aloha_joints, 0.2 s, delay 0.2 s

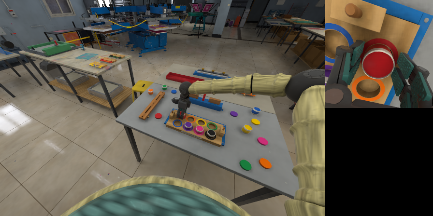R joints 104 21 61 96 101 65 -9, 748 21 51, 0 1 -100, 98 -20 0, 61. Torso joints 686. Base. Head 14 43. Camera 131 19 679, 70 18 -69, 24 -97 0
[1.807, 0.370, 1.073, 1.675, 1.766, 1.141, -0.161, 0.54, 0.686, 0.000, 0.000, 0.000, 0.244, 0.758]

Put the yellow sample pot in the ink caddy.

[1.814, 0.371, 1.077, 1.678, 1.772, 1.147, -0.162, 0.54, 0.686, 0.000, 0.000, 0.000, 0.244, 0.758]
